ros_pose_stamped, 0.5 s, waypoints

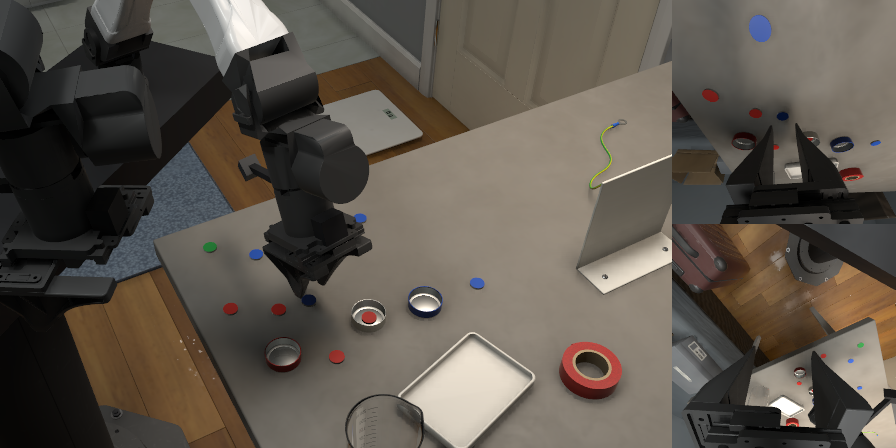R 314 -132 167, 9 3 -100, -29 96 1, 75. L 467 80 32, 31 -16 -94, 47 88 0, 30. Camera 747 -459 694, -30 66 -68, 91 41 0
right_pose: {position: {x: 0.3144, y: -0.1324, z: 0.1665}, orientation: {x: -0.146, y: 0.988, z: 0.010, w: 0.045}}
right_gripper: {position: 0.0750}
left_pose: {position: {x: 0.4671, y: 0.0802, z: 0.0320}, orientation: {x: 0.241, y: 0.954, z: -0.042, w: 0.173}}
left_gripper: {position: 0.0298}

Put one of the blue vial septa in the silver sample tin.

right_pose: {position: {x: 0.3144, y: -0.1324, z: 0.1665}, orientation: {x: -0.147, y: 0.988, z: 0.009, w: 0.045}}
left_pose: {position: {x: 0.4703, y: 0.0784, z: 0.0300}, orientation: {x: 0.241, y: 0.952, z: -0.045, w: 0.183}}
